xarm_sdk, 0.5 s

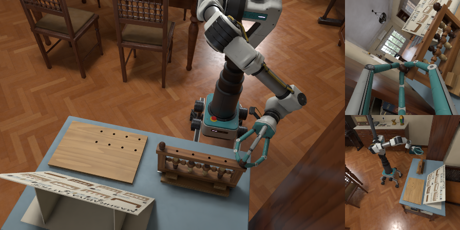R 735 5 985, 90 -44 -7, -9 -3 -99, 18, tips 0 -16 199, 14 5 198, -15 6 198. Base. Camera 1220 -183 1758, -63 -8 -77, -18 98 5
arm.set_servo_cartesian([735.2, 4.8, 985.1, -94.1, -4.1, -115.8])
arm.set_gripper_position(88)
arm.move_thumb(0.0, -15.9, 198.8)
arm.move_index(13.8, 4.6, 198.1)
arm.move_middle(-15.0, 5.9, 198.1)
base.move(0.0, 0.0, 0.0)

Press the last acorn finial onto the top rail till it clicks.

arm.set_servo_cartesian([735.4, 4.8, 992.0, -94.8, -4.3, -115.6])
arm.set_gripper_position(134)
arm.move_thumb(0.0, 11.6, 188.1)
arm.move_index(-24.1, -8.8, 179.3)
arm.move_middle(22.0, -7.9, 181.1)
base.move(0.0, 0.1, 0.0)
